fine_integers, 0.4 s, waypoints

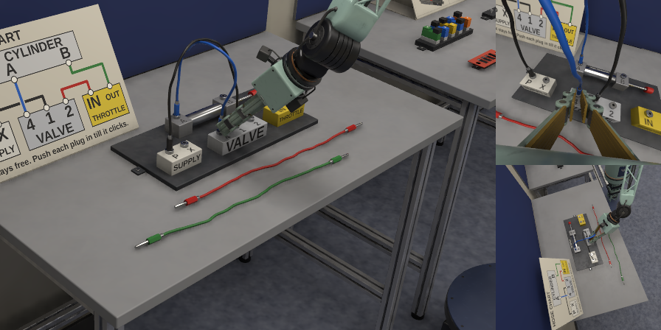R 779 -544 81, 11 -64 -76, -98 -19 2, 12. Camera 1991 544 977, -65 -55 -52, -68 73 8
77932,-54373,8108,20019,-16361,7268,1179

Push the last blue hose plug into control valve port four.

77913,-54417,7433,20115,-16364,7137,0
